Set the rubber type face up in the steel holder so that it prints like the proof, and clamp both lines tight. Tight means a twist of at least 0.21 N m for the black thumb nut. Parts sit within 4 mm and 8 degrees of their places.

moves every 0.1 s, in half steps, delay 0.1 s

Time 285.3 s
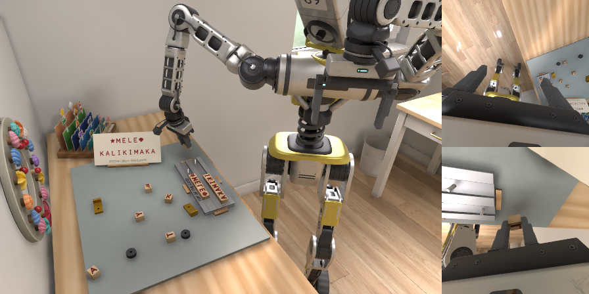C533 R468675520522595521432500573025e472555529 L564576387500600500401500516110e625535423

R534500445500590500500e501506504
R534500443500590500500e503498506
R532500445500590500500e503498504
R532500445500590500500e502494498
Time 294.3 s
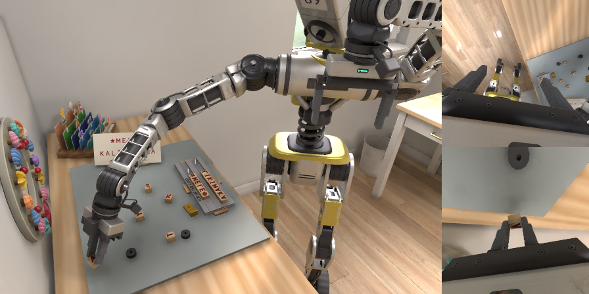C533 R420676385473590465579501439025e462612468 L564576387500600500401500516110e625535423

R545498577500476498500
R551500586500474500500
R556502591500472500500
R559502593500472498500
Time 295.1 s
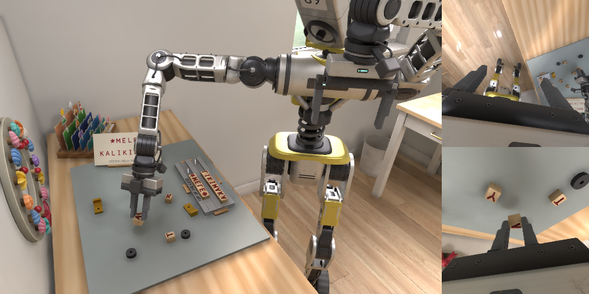C533 R443675422488590458596500473025e454586502 L564576387500600500401500516110e625535423

R554500591500472500500
R556502591500472500500
R555502593500472500500
R555502593502472498500
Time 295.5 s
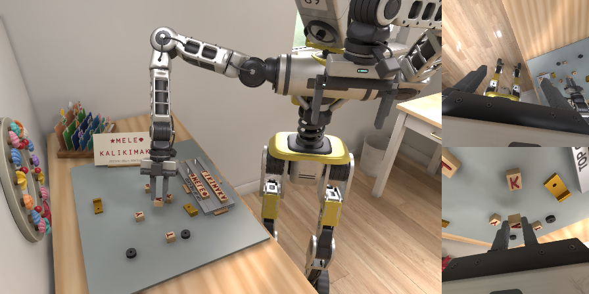C533 R455675441497590456600501494025e457570509 L564576387500600500401500516110e625535423

R556500591502472498500
R557502593500472500500
R556502591500474500500
R557502593500474500500
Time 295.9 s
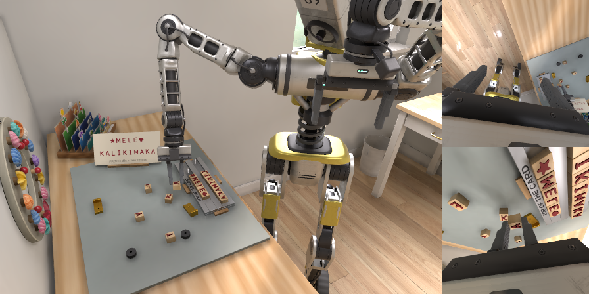C533 R466675462506590456599500515025e462561516 L564576387500600500401500516110e625535423

R557502593502472500500
R556500591502472500500e526480532
R549502584502476500500e524486530
R543506573500480498500
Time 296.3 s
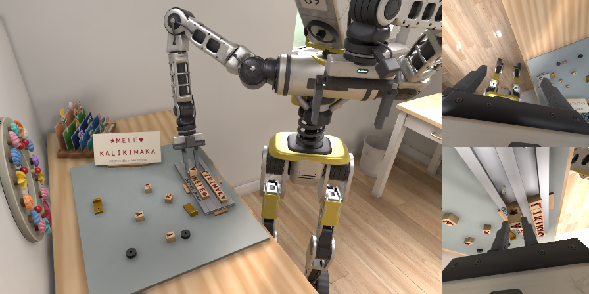C533 R478675481514590459594501534025e468557525 L564576387500600500401500516110e625535423

R530512551500484498500
R516516531502490500500
R507520515
R503520506500498500500
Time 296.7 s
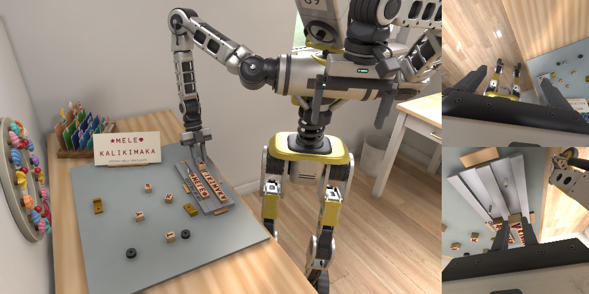C533 R484677491519590461590500543025e471557529 L564576387500600500401500516110e625535423

R500516502
hold
R500502500
hold
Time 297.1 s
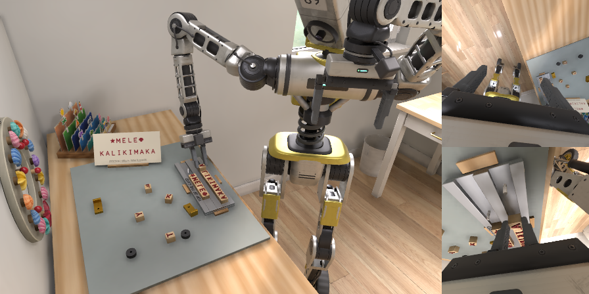C533 R484680492519590460590500544025e470561531 L564576387500600500401500516110e625535423

hold
hold
R500504498
R499508496
R501512496
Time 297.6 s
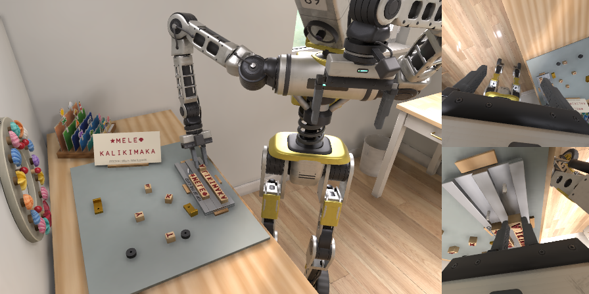C533 R484681491519590460590500544025e470561531 L564576387500600500401500516110e625535423

R503512495
R503510493
R503508493
hold
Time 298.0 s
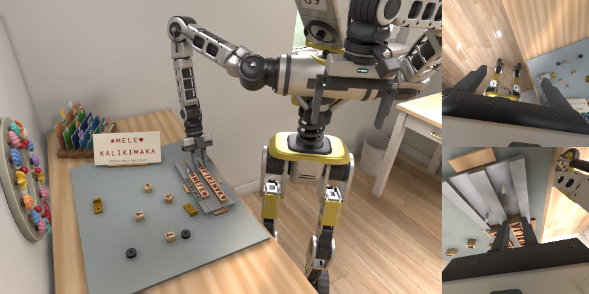C533 R485683490519590460590500544025e469564531 L564576387500600500401500516110e625535423

hold
R500502500500500500513
hold
hold
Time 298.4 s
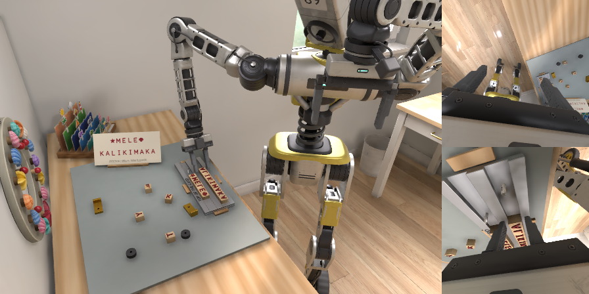C533 R485683490519590460590500544038e469564532 L564576387500600500401500516110e625535423

hold
R500498500
R500486500
R500474498500502500500
R497470494502508502500
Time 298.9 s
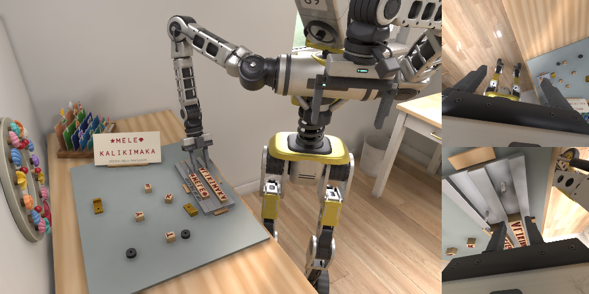C533 R485681490519590460590500544038e469563531 L564576387500600500401500516110e625535423

R489472488504518501503
R479482477507538503500
R471494467511556504500
R465500458515568501500
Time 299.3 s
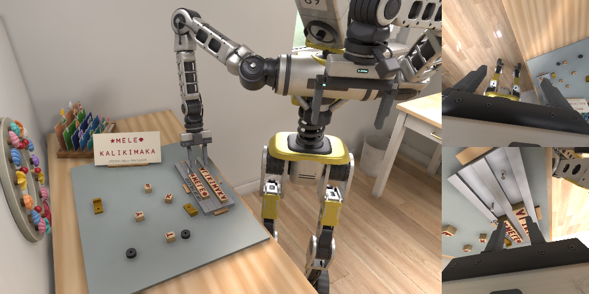C533 R482677486509592461597500524041e473558533 L564576387500600500401500516110e625535423

R461502457516576499500
R459502455516582497500
R461502457517582495500
R461500457517582493500
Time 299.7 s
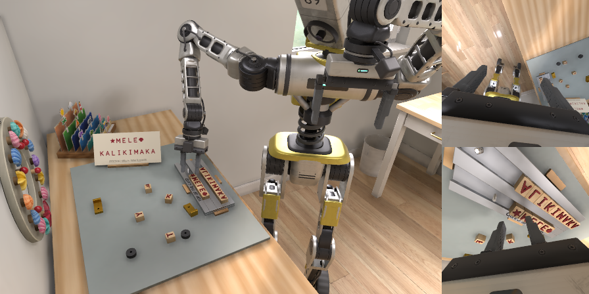C533 R473677477491596473594499467041e476572543 L564576387500600500401500516110e625535423

R463500456515582491500
R465502456514582489500
R467502455512582488500e455542437
R467500453510582486500e462534442
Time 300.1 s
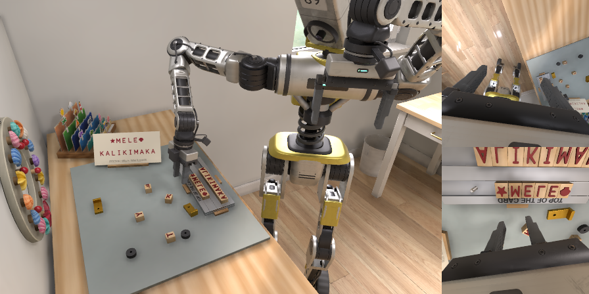C533 R466677467487599491558500419041e467584535 L564576387500600500401500516110e625535423

R469500453505580485500e469520445
R474502458503572485500e476514452
R477504464502562487500
R483512473500546492500
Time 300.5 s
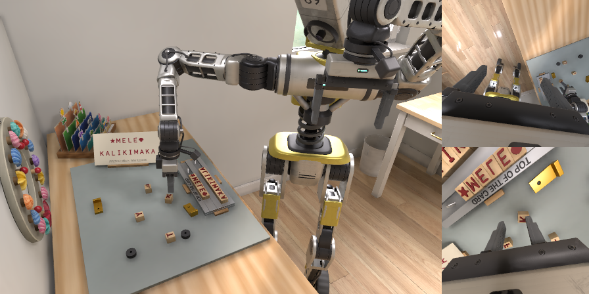C533 R459677457496600500505500400041e460589523 L564576387500600500401500516110e625535423

R491518483499528494500
R497516493500512498500
R498510498500504500500
R498506500
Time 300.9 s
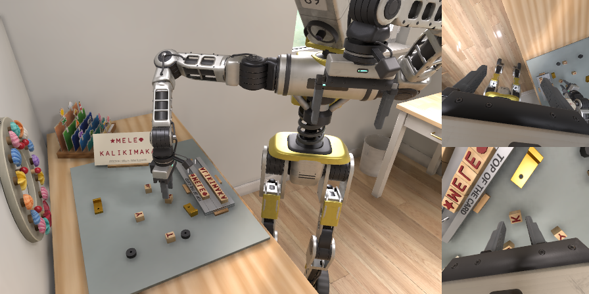C533 R458680454500600501486501401041e457590517 L564576387500600500401500516110e625535423

hold
hold
hold
R502514498
R502526498
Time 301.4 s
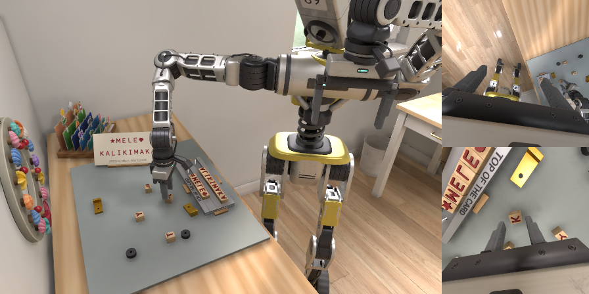C533 R457681454500600500486500401041e457590516 L564576387500600500401500516110e625535423

R500526498
R500520500
R500512500
R500504500498500500460
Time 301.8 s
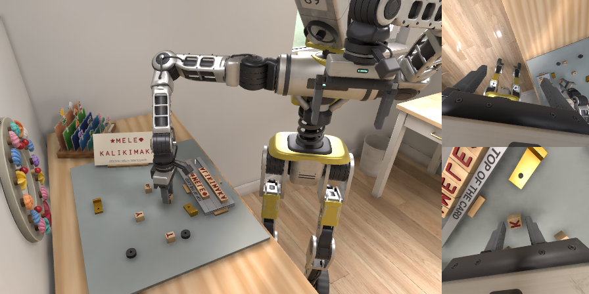C533 R458686454500600501486501401041e456590513 L564576387500600500401500516110e625535423

hold
hold
hold
R500498500
R500480500
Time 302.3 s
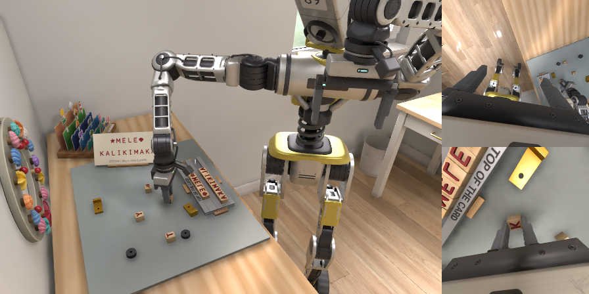C533 R458686454500600500486500401025e456590513 L564576387500600500401500516110e625535423

R500462502500502500500
R505454507500506500500
R512458518500512500500e516502542
R521474535500522500500e522506551
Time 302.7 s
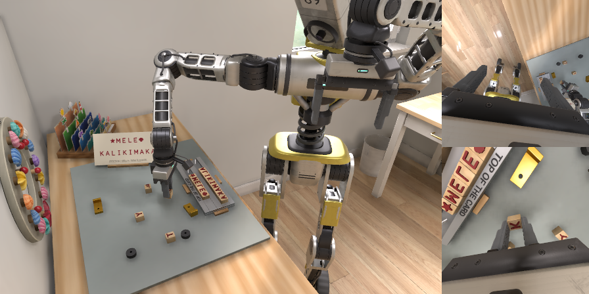C533 R458680454500600500484500401025e458589518 L564576387500600500401500516110e625535423

R529488554500534500500
R538496568502544500500
R543500575502550498500
R543502577500550498500e549492574
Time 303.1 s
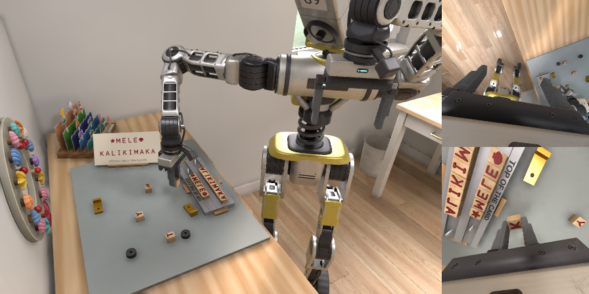C533 R464676465499600500461500408025e464589530 L564576387500600500401500516110e625535423

R544500579500550500500e559494576
R546500579500552500500
R545502577500552500500e557464552
R540502570500546500500e546446536
